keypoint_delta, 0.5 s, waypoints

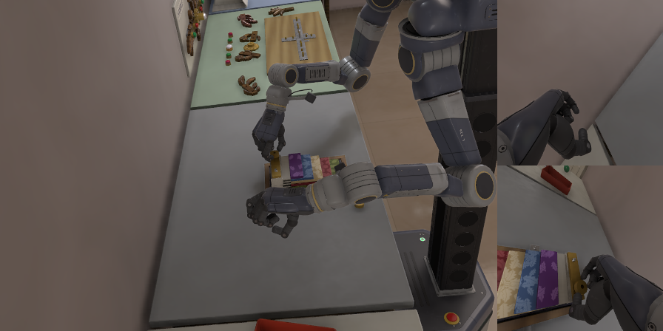R -43 880 1205, 0 100 1, -55 1 -84, 16, tips 18 25 106, 18 69 107, 7 44 72, -10 41 62, -22 40 56. L -72 752 774, -54 84 -9, 82 49 -30, 18, tips 17 -24 107, 17 -70 108, 6 -44 74, -10 -40 66, -21 -39 60. Base. Camera 944, -8 60 80, 99 14 0

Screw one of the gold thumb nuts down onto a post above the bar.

R500500502462500498539500496t500500500i499500500m500500501r500500503l500500503 L500500500503502499496498502t500500500i500500499m500500499r500500500l500500500 B500500500
